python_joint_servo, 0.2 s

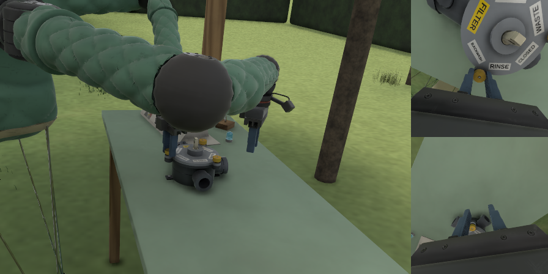R joints 88 87 -95 123 -94 84 91, 569 -526 182, 0 0 -100, -81 -58 0, 40. L joints 101 -8 -114 109 92 -63 -66, 448 -295 97, 0 0 -100, -2 -100 0, 25. Torso joints 724. Base. Camera -204 -1248 596, 60 72 -36, 79 -61 9
right.servo_j([1.539, 1.515, -1.654, 2.143, -1.648, 1.473, 1.584])
right.gripper.move(0.040)
left.servo_j([1.760, -0.148, -1.987, 1.910, 1.602, -1.095, -1.145])
left.gripper.move(0.025)
torso.move(0.724)
base.move(0.000, 0.000, 0.000)

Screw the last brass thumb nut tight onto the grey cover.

left.servo_j([1.760, -0.148, -1.986, 1.910, 1.604, -1.096, -1.159])
left.gripper.move(0.039)
